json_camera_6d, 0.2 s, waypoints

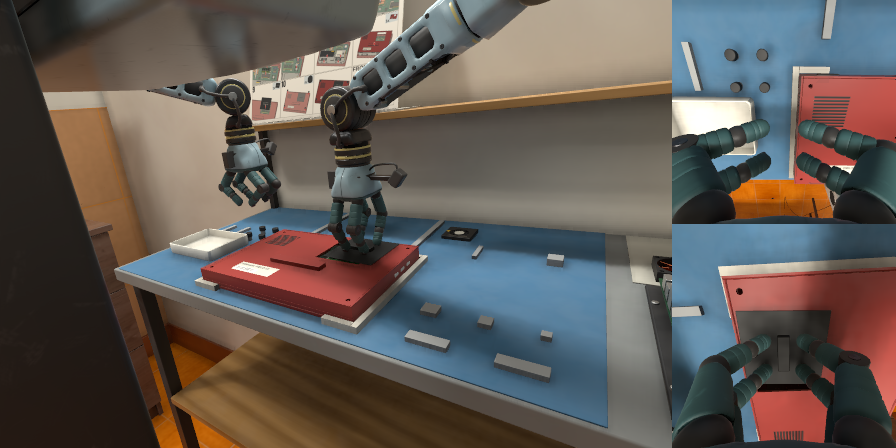R 44 29 628, 11 95 30, -60 30 -74, 25, tips 19 -21 131, 19 21 131, -19 21 131, -19 -21 131. L -174 -35 765, 11 95 29, 82 8 -57, 23, tips 19 20 109, 19 -20 109, -19 -20 109, -19 20 109. Base. Camera 1073, -11 -95 -30
{"right": {"position": [0.044, 0.029, 0.628], "rotation": [0.794, 0.095, -0.600, -0.597, 0.303, -0.742], "gripper": 0.025, "thumb": [0.019, -0.021, 0.131], "index": [0.019, 0.021, 0.131], "middle": [-0.019, 0.021, 0.131], "ring": [-0.019, -0.021, 0.131]}, "left": {"position": [-0.174, -0.035, 0.765], "rotation": [0.565, -0.305, 0.766, 0.817, 0.081, -0.571], "gripper": 0.023, "thumb": [0.019, 0.020, 0.109], "index": [0.019, -0.020, 0.109], "middle": [-0.019, -0.020, 0.109], "ring": [-0.019, 0.020, 0.109]}, "base": [0.000, 0.000, 0.000]}

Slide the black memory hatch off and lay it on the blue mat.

{"right": {"position": [0.044, 0.033, 0.629], "rotation": [0.794, 0.096, -0.600, -0.597, 0.305, -0.742], "gripper": 0.025, "thumb": [0.019, -0.021, 0.131], "index": [0.019, 0.021, 0.131], "middle": [-0.019, 0.021, 0.131], "ring": [-0.019, -0.020, 0.131]}, "left": {"position": [-0.174, -0.035, 0.765], "rotation": [0.565, -0.305, 0.766, 0.817, 0.081, -0.571], "gripper": 0.024, "thumb": [0.019, 0.020, 0.109], "index": [0.019, -0.020, 0.109], "middle": [-0.019, -0.020, 0.109], "ring": [-0.019, 0.020, 0.109]}, "base": [0.000, 0.000, 0.000]}
